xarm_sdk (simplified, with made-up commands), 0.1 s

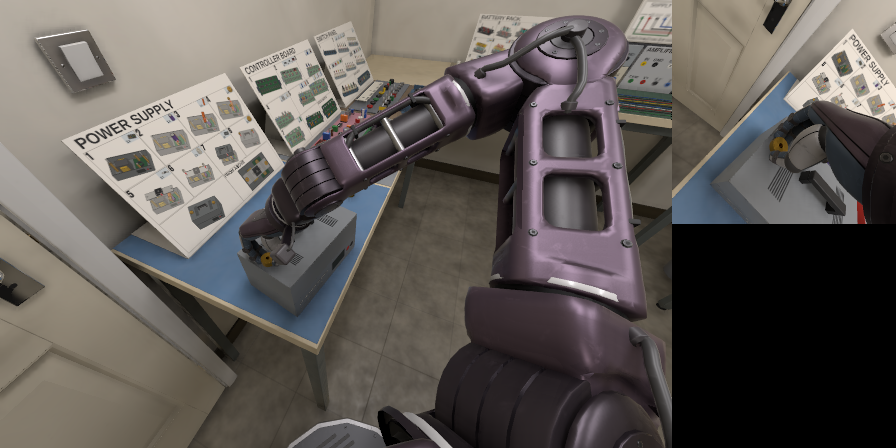R 407 -80 127, 0 0 -100, 80 60 -1, 15, tips 13 26 104, 21 53 106, 4 54 105, -9 35 47, -18 35 42. Base. Head -31 46. Camera 119 -45 483, 60 -36 -72, -51 -86 0
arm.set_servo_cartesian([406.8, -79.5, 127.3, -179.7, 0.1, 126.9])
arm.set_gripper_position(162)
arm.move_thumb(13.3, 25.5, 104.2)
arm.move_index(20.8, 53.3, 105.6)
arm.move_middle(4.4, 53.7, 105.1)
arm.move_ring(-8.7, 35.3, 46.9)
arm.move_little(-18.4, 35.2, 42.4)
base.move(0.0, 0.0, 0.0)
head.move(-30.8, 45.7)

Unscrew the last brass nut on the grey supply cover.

arm.set_servo_cartesian([407.9, -78.7, 128.1, -179.9, -0.1, 148.7])
arm.set_gripper_position(10)
arm.move_thumb(14.5, 48.4, 95.2)
arm.move_index(18.4, 41.8, 101.3)
arm.move_middle(4.6, 43.0, 100.7)
arm.move_ring(-8.4, 35.0, 47.1)
arm.move_little(-18.1, 35.2, 42.3)
